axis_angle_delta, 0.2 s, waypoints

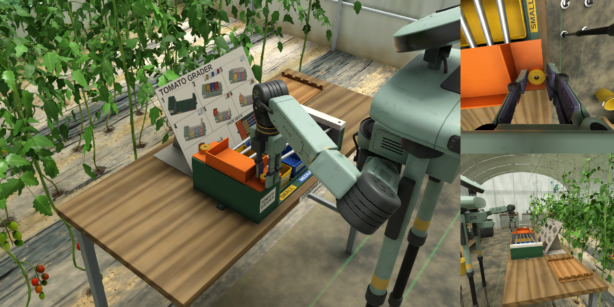R 454 191 144, 0 0 -100, -99 13 0, 33. Base. Camera -114 1033 957, 51 -62 -59, -77 -64 0

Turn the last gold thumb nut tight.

position: 0.0 0.0 0.0; rotation: 0.00 0.00 1.00 28.5
base: 0.0 0.0 0.0
